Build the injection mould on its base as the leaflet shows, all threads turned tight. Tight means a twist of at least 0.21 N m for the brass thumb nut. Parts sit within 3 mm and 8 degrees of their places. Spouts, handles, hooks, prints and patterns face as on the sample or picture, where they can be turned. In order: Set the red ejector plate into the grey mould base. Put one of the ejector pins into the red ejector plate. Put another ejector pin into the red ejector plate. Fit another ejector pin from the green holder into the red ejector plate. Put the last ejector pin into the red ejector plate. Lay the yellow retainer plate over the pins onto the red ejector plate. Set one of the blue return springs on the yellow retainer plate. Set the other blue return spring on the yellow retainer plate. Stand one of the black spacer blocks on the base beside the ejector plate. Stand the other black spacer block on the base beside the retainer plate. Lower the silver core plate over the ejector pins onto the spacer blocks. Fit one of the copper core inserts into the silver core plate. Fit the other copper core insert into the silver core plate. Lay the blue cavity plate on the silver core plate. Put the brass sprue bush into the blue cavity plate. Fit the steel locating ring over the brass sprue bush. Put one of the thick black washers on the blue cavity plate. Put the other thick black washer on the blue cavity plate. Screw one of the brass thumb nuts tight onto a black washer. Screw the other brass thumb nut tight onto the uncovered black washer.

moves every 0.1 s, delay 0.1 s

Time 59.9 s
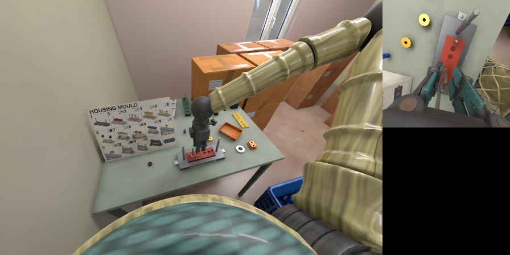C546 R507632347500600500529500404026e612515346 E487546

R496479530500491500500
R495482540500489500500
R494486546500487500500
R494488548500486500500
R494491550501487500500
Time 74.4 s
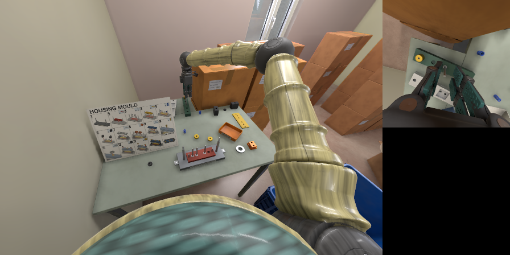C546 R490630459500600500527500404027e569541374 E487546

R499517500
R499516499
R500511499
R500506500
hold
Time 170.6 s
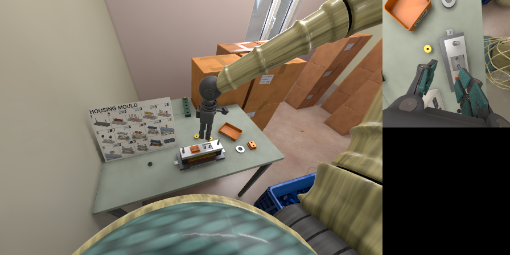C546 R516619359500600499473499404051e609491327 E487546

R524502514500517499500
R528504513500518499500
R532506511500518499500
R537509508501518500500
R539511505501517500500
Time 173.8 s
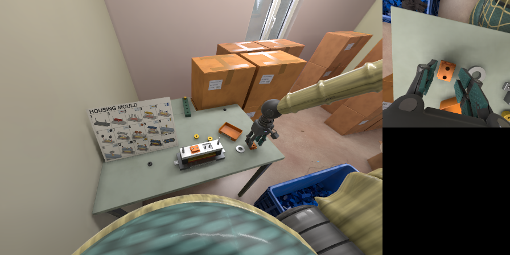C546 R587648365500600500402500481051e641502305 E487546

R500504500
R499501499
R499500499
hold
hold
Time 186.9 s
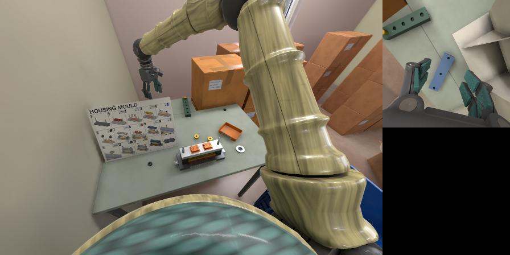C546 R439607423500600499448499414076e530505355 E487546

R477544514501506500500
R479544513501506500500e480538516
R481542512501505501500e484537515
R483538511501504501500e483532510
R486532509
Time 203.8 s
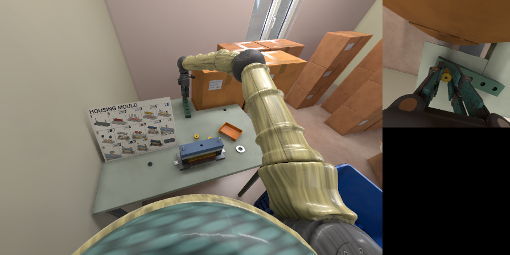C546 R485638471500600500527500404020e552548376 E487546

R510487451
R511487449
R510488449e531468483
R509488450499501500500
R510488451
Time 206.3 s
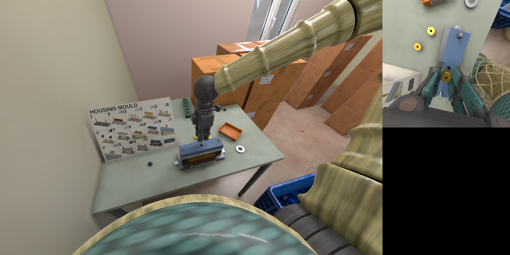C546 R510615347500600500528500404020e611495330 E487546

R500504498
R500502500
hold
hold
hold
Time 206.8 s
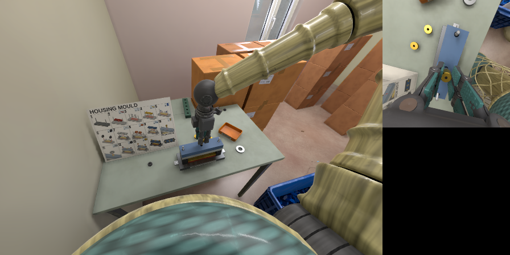C546 R510617346500600500528500404020e611495330 E487546

R499501499
R499502499
R499504500
R500506500
R500508500
R500508500
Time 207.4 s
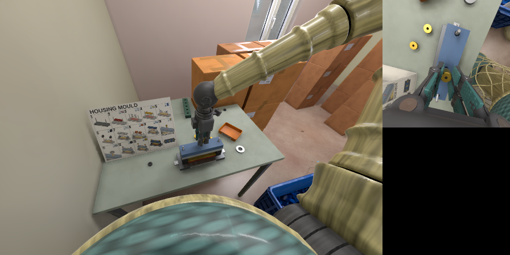C546 R510619346500600499527499404020e610496331 E487546

R500507500
R500506500
R499505499
R499503499
R500502500
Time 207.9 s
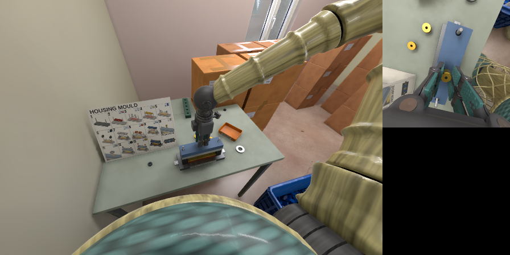C546 R510623346500600500528500404020e608497333 E487546

R500501500
hold
hold
R499502499
R499504499
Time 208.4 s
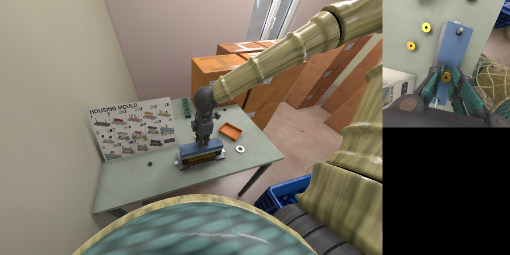C546 R510623346500600500528500404020e608497334 E487546

R500507500
R500509500
R500511500
R499511500
R500512500
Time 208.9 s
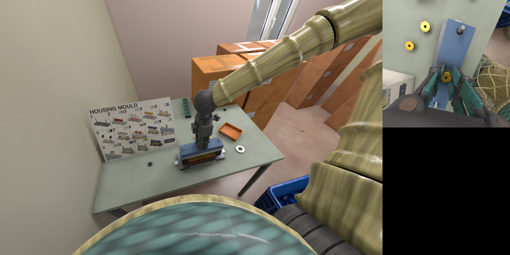C546 R510626346500600500527500404020e607498336 E487546

R500514500
hold
hold
R500511500
R500507500
R500504500
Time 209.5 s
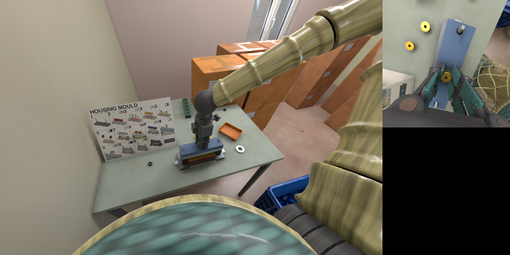C546 R510626346500600500527500404020e607498335 E487546

R500502500500500499517
R499501500
R500500500
hold
hold
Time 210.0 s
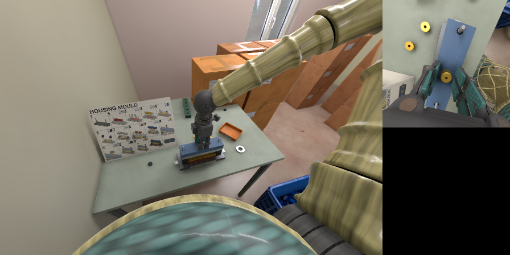C546 R510626346500600500527500404037e607497335 E487546

R500496500
R501493500500499500531
R507489502500496501500
R514486504500493500500
R524487506500490500500
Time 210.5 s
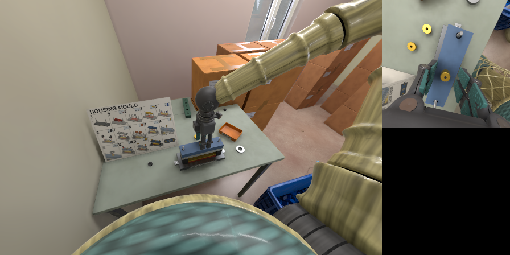C546 R514621347500600500533500406069e613498331 E487546

R531491508500487500500
R537496510500485500500
R539501512500484499500
R539505512500483499500
R537507510500483499500
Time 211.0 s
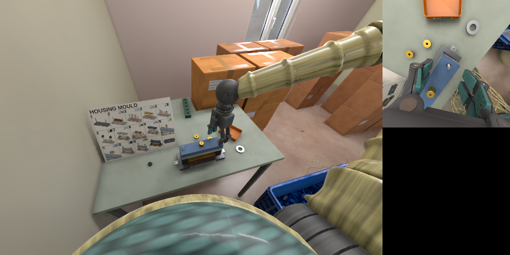C546 R531619352499600500556500417068e633509323 E487546

R536510508500483499500
R534514507500484499500
R532517506500483499500
R530519505500483499500
R528521504501483500500
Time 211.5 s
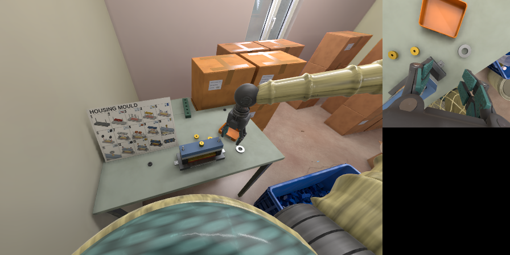C546 R550626356499600499579500439068e653527312 E487546

R526522503501483500500
R525524502500484499500
R523524502500485499500
R519522501500486499500
R515519501501489499500
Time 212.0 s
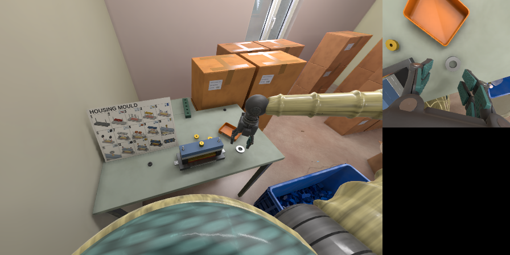C546 R565640358499600499595501468068e666548302 E487546

R509516501501493499500
R505513500500496499500
R502509500500498500500
R500505500500499500500
hold
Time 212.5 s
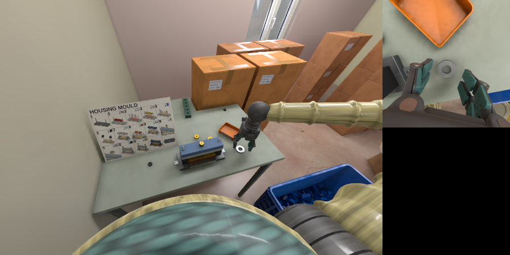C546 R568647358500600500597500476068e668552301 E487546

hold
hold
hold
R500502500
R500505500
R500509500
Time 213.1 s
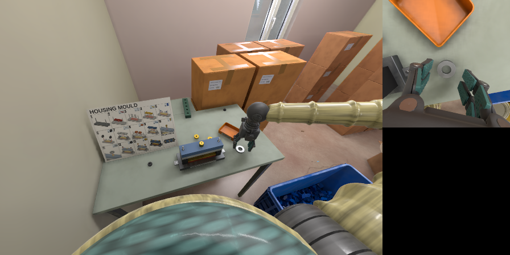C546 R568647358500600500597500476068e667552302 E487546

R500511501
R500511501
R500510500
R500507500
R499504500
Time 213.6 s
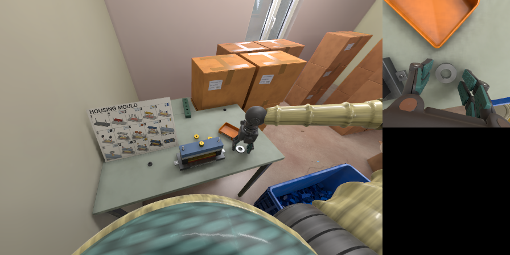C546 R568653359500600500597500476068e666552304 E487546

R499502500
hold
hold
R500499500500500500470
hold
hold
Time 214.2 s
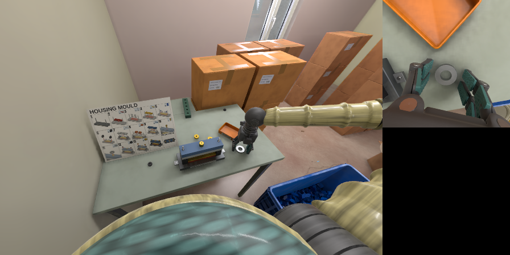C546 R568654359500600500597500476065e666552305 E487546

R499500499
hold
hold
hold
R500500500500500500490
hold
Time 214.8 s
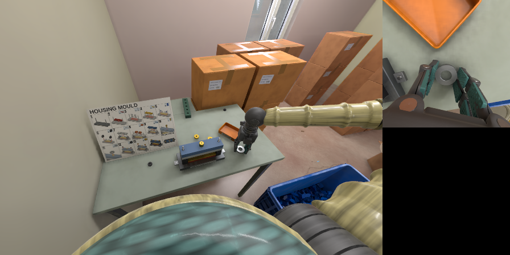C546 R568654359500600500597500476045e666552305 E487546

hold
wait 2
R498496500500501500500
R496490499500502500500
R491479498500506500500
R486470498500510500500
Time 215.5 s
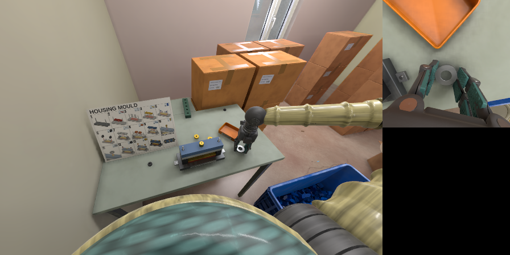C546 R567651358500600500596500473045e666550304 E487546

R480463499500513499500
R475459498500516500500
R472459498500517500500
R472461498500518500500
R468464498500518500500
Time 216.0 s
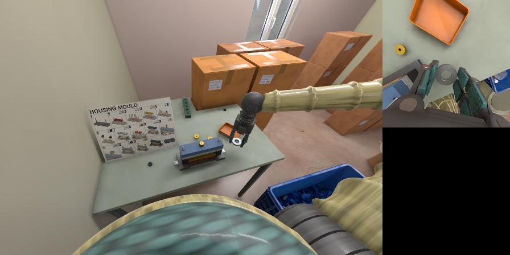C546 R555630358500600500585500447045e656531310 E487546

R465467497500518501500
R463472495500518501500
R462477493500518501500
R460484491499518500500
R458489490499518500500
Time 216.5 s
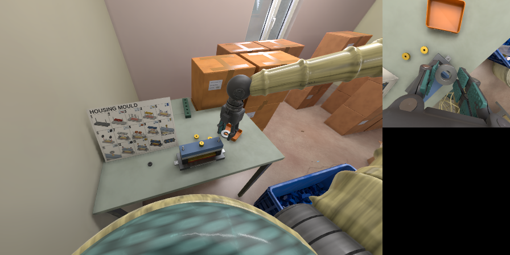C546 R538616355500600500565500424045e642513316 E487546

R458495488500518501500
R460500487500517501500
R465505488500515501500
R471508490500513501500
R480509493500509501500
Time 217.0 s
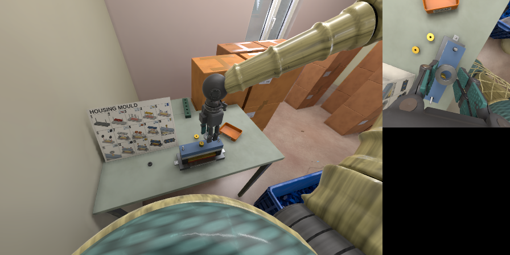C546 R516614348501600500537499407045e618496326 E487546

R488509495500506501500
R494508498
R498506500
R499503500
hold
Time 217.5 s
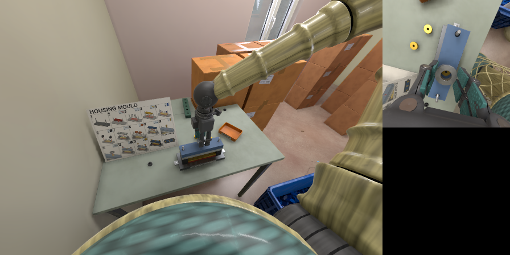C546 R510619346500600500528500404045e609494330 E487546

hold
R500501500
R500502500
R500504499
R500506499
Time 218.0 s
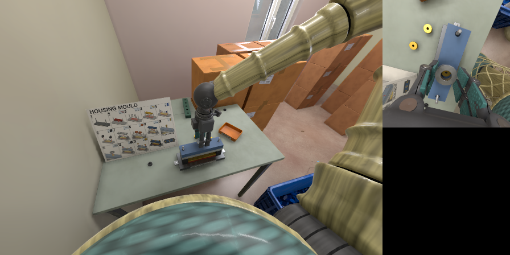C546 R510620346500600500528500404045e608494331 E487546

R500507500
R500506500
R500504499
R500502499
hold
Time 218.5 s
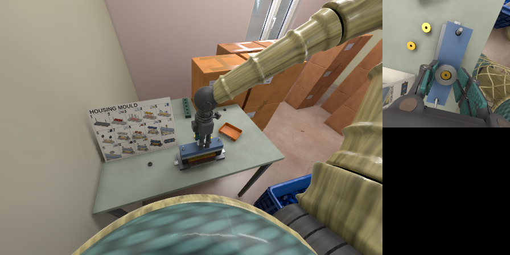C546 R510623346500600500528500404045e607495333 E487546

hold
R500502500
R499504500
R499506500
R500507500
R500506499
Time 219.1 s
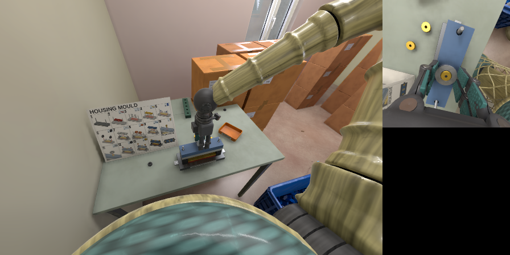C546 R510625346500600500528500404045e606495334 E487546

R500503499
hold
hold
R500502500500500500518
hold
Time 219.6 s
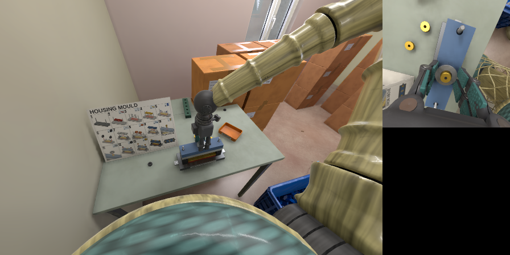C546 R510626346500600500528500404045e606496334 E487546

hold
R499499500
R498497499
R497495499
R491492498500501500500
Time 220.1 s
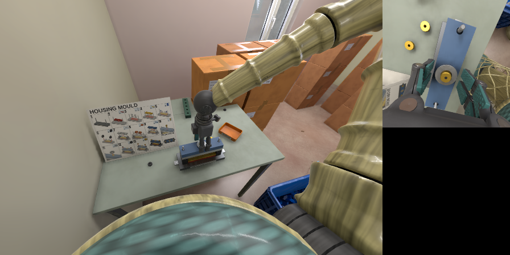C546 R510626346500600500528500404063e605496334 E487546

R482489495500502500500
R473489492500502500480
R464492490500503500500
R460497490500504500500
R458502490500504500500
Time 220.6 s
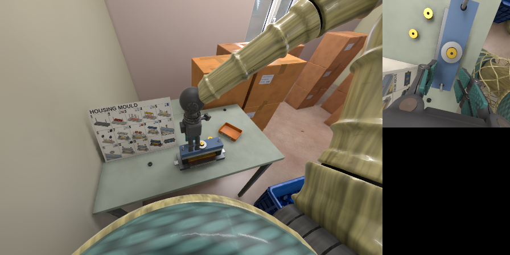C546 R496621342500600500524500403042e594491336 E487546

R457507491
R456511492500502501500e446498512
R457515493e445501512
R457519494e446506513
R458522496500499500500e447510513
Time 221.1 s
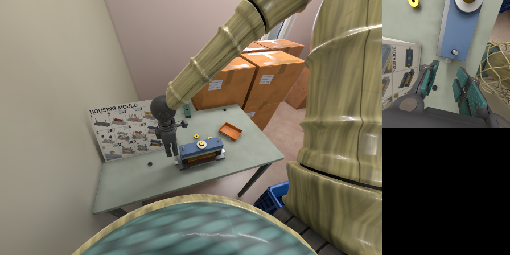C546 R473627337500600500520500402043e564488342 E487546

R459523496500498501500e449513512
R461523496500497501500e453514511
R465523496500496501500e456515509
R470521496500496501500
R476518497500497501500
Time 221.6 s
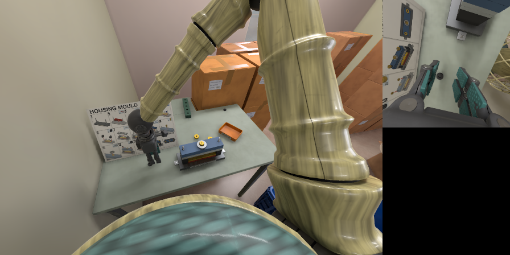C546 R452639334501600500525499403043e536495348 E487546

R483515499500498501500
R490513499
R495510499500499500500
R498506500
R500503500
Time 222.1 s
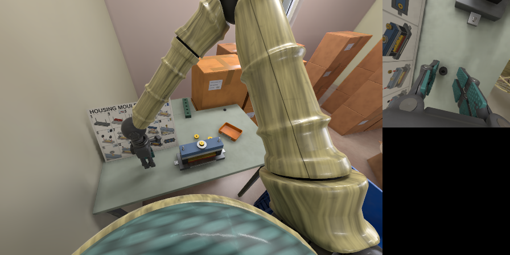C546 R445647334500600499528499404043e525501351 E487546

hold
R500500500
hold
hold
R499502500
R498505501
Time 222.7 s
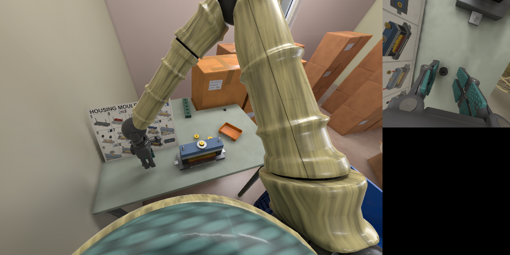C546 R445647334500600499528499404043e525501351 E487546

R497509502
R496512502
R497513501
R498512501
R499508501
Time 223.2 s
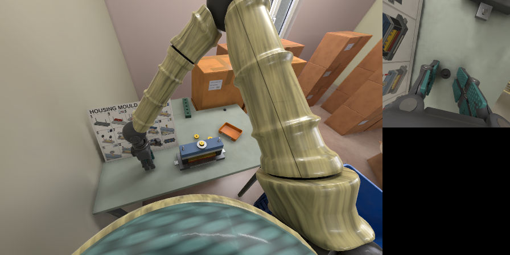C546 R443654334500600499528499404043e520505353 E487546

R499505500
hold
hold
R500501499500500500468
hold
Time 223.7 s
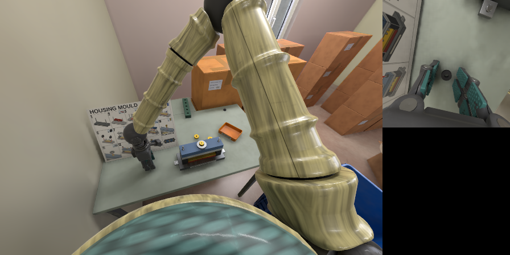C546 R443654335500600500527500404043e519506353 E487546

hold
hold
R500501500
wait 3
R501497500
R503492500e504493496
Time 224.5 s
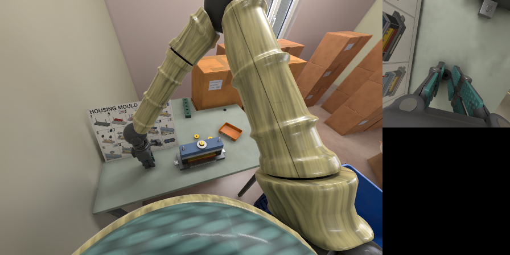C546 R443654335500600500527500404019e519505353 E487546

R508482500500501500500e514487494
R513473500e525483494
R520465500500502500500
R524461501
R527460502
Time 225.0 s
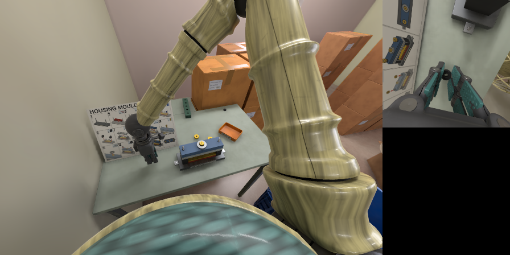C546 R452639335499600500525500403019e535495349 E487546

R529461502
R532463503
R534466504e552487486
R537470506e553490485
R539476506500499499500e553495486
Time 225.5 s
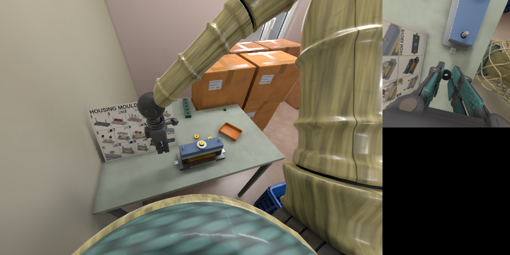C546 R470619337499600500525500403019e565487342 E487546

R539484505500498499500e549500488
R538491505e545502490
R533497505499499499500e536504492
R527502504e528505494
R518506503
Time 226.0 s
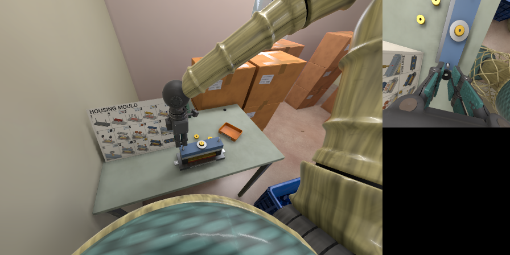C546 R488615340499600499528500404019e588489337 E487546

R511508502
R505507501
R502504500
R500502500
hold
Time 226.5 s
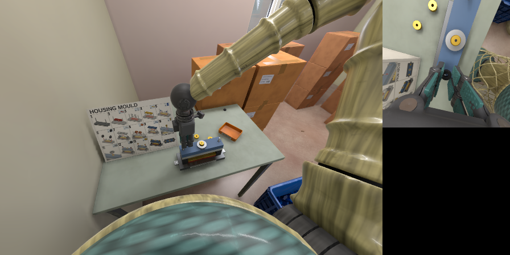C546 R492617341500600500528500404019e590490337 E487546

hold
hold
R497500499
R494501499
R492502498
R492504498
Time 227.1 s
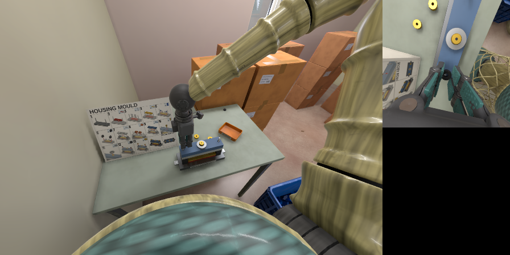C546 R490618340500600500528500404019e588490338 E487546

R494505498
R496506499
R498506499
R499505500
R499503500
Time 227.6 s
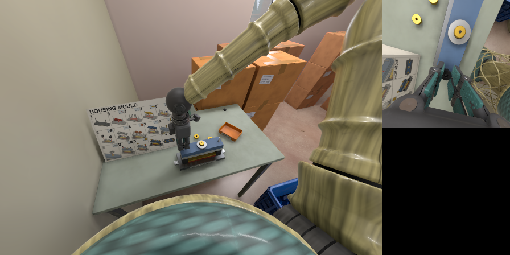C546 R488621340500600499528499404019e583490340 E487546

R500502500
hold
hold
hold
R499501500
R499503500
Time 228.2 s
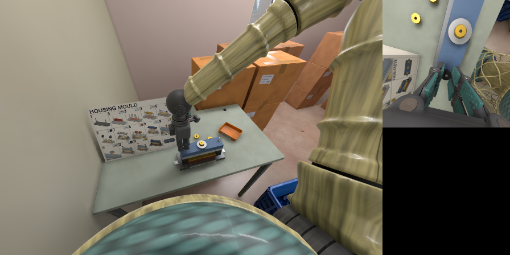C546 R488622340500600500528500404019e583491340 E487546

R500506500
R500508500
R500508500
R500507499
R499505499
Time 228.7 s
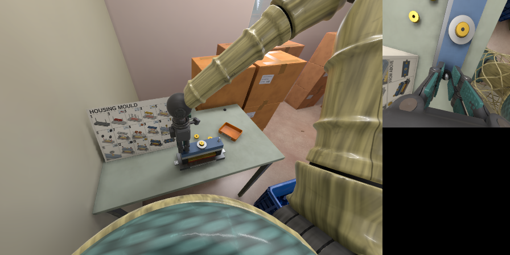C546 R488626340500600499528499404019e581492342 E487546

R499503500
hold
hold
R500501500500500500518
hold
hold
